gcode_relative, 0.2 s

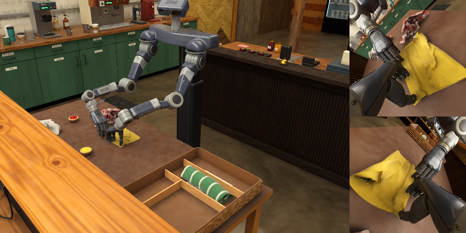R 590 -90 16, 4 1 -100, 4 100 1, 54, tips 15 12 124, 21 81 125, 4 82 125, -12 82 122, -28 84 109. L 596 61 15, 3 -2 -100, 3 100 -2, 55, tips 15 -12 124, 21 -81 125, 4 -82 125, -13 -82 122, -28 -84 109. Base. Camera 1514 1401 964, -65 -62 -44, -69 72 0

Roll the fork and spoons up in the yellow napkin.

T1 G91 G1 X-0.3 Y-0.5 Z-2.5 A0.0 B0.0 C0.0 S54.8
T2 G91 G1 X0.1 Y0.0 Z-2.2 A0.0 B0.0 C0.0 S55.1
